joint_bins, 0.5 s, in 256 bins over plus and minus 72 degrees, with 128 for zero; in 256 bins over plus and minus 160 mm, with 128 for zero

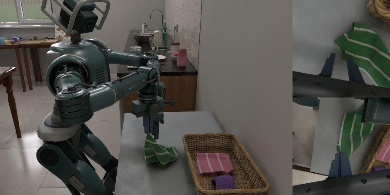R joints 105 77 -99 131 96 -91 -65, 333 -294 939, 1 1 -100, 87 49 1, 3. L joints 85 -11 -98 80 87 -81 102, 363 -153 842, 0 -3 -100, 19 -98 2, 31. Torso joints 341. Base. Camera 318 -1151 1395, 1 93 -36, 100 -1 -1

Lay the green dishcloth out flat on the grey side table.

116 143 119 126 112 141 125 11 128 120 126 129 128 129 166 71 127 128 128 128
